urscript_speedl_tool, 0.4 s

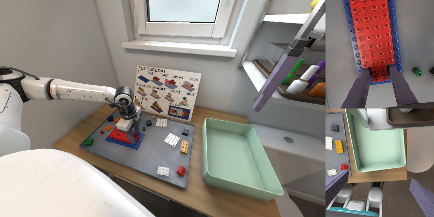R 281 155 161, 0 100 0, 85 0 -52, 128. L -144 484 337, 0 100 0, 29 0 96, 39. Base. Head 31 40. Camera 514, 0 64 77, 100 0 0

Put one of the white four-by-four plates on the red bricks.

speedl(in_tool([0.000, 0.000, 0.000, 0.00, 0.00, 0.00]), a=5) # right
rq_move(0) # right
speedl(in_tool([-0.006, 0.002, -0.039, 0.00, 0.00, 0.00]), a=5) # left
rq_move(164) # left
set_base([0.000, 0.000, 0.000])
set_head([0.00, 0.00])
